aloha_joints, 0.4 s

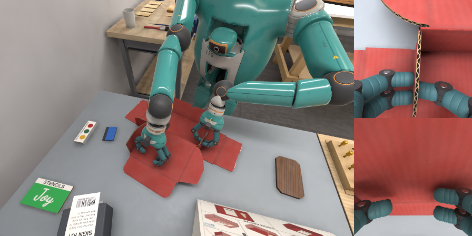R joints 91 -1 -66 11 66 -67 -60, 657 -8 44, 29 -6 -96, -3 100 -7, 45, tips 0 -31 129, 12 30 131, -12 30 131. L joints 78 49 -87 112 -136 73 4, 483 126 25, 47 3 -88, 5 -100 0, 0, tips 0 10 127, 12 -5 129, -12 -5 129. Torso joints 480. Base. Camera 830 215 607, -54 -34 -78, -56 83 2
[1.353, 0.851, -1.511, 1.948, -2.374, 1.266, 0.064, 0.00, 0.000, 0.010, 0.127, 0.012, -0.005, 0.129, -0.012, -0.005, 0.129, 1.593, -0.019, -1.153, 0.188, 1.149, -1.166, -1.044, 0.35, 0.000, -0.031, 0.129, 0.012, 0.030, 0.131, -0.012, 0.030, 0.131, 0.480, 0.000, 0.000, 0.000]

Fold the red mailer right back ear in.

[1.344, 0.847, -1.519, 1.936, -2.381, 1.259, 0.065, 0.00, 0.000, -0.003, 0.121, 0.012, 0.006, 0.124, -0.012, 0.006, 0.124, 1.503, 0.200, -1.156, 0.639, 1.080, -1.264, -1.002, 0.36, 0.000, -0.031, 0.129, 0.012, 0.031, 0.131, -0.012, 0.031, 0.131, 0.478, 0.000, 0.000, 0.000]
